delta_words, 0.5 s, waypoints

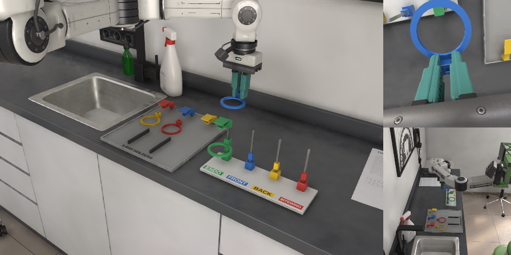R 141 439 970, 0 100 0, -81 0 59, 14. Base. Camera 647, 0 50 87, 100 -1 0

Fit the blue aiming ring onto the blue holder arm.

R right 34 down 28 near 85 tipaway 0 close 14 B500500500
